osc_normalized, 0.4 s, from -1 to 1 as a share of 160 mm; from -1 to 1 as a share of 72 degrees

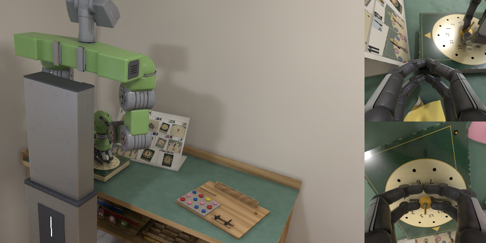R 344 174 841, 0 0 -100, 24 97 0, 0, tips 18 -10 126, 18 6 124, -18 17 129, -18 -17 129. L 461 267 841, -1 -71 -70, -100 2 -1, 0, tips 19 5 146, 18 -5 146, -18 -5 146, -18 5 146. Base. Camera -1028 -926 1816, 84 40 -37, 46 -88 9

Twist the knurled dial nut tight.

[0.059, 0.071, -0.001, 0.000, 0.003, -0.684, 0.94, 0.000, -0.010, 0.008, 0.000, 0.008, 0.004, 0.000, 0.013, 0.012, 0.000, -0.006, 0.006, 0.000, 0.000, 0.000, 0.000, 0.000, 0.000, 1.00, 0.000, -0.019, -0.012, 0.000, 0.032, -0.025, 0.000, 0.031, -0.031, 0.000, -0.031, -0.031, 0.000, 0.000, 0.000]
